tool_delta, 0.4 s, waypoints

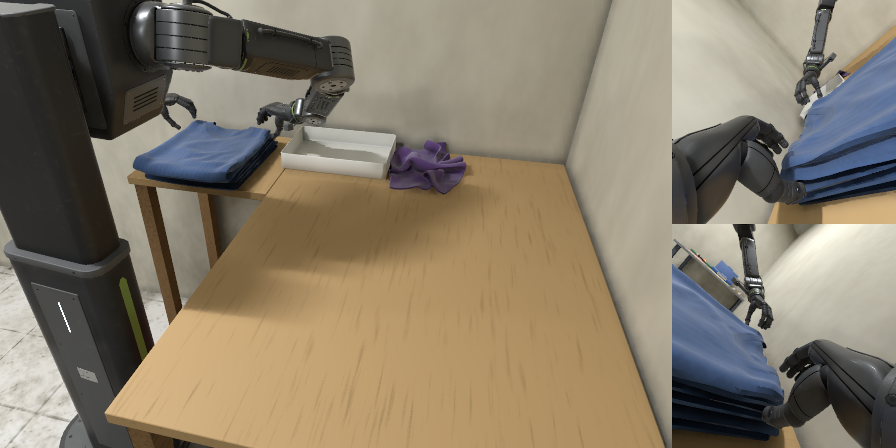R -200 534 1358, -43 84 34, -66 -55 51, 48, tips 12 9 104, 18 69 105, 3 70 105, -10 70 102, -23 72 91. L -459 534 1422, 54 84 10, -82 55 -15, 48, tips 13 -9 104, 18 -70 105, 4 -69 105, -11 -70 102, -24 -72 92. Base. Camera 612, 0 54 84, 100 0 0

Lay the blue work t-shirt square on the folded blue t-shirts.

R486507517500500500499t500500500i500500500m500500500r500500500l500499500 L485490518500500500501t500499500i500500500m500500500r501500500l500500500 B500500500
